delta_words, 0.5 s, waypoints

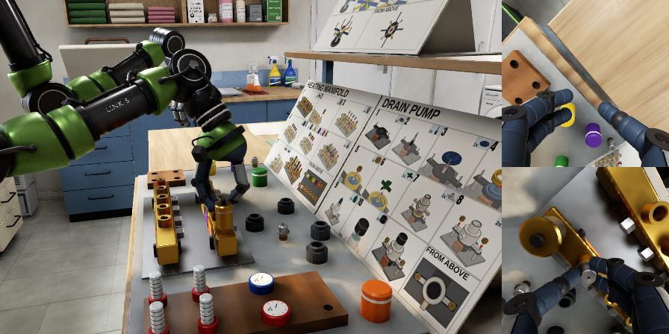R -63 281 688, -7 100 3, -94 -8 34, 8, tips 0 -12 145, 12 13 147, -12 14 147. L -190 217 1194, 0 100 -1, 52 1 85, 28, tips 0 23 145, 12 -22 146, -12 -22 146. Base. Camera 377, -1 30 95, 100 2 0

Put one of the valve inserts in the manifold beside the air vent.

R up 8 tipaway 0 open 7t500496500i500504500m500504500 L right 1 tipaway 0 open 1t500500500i500500500m500500500 B500500500
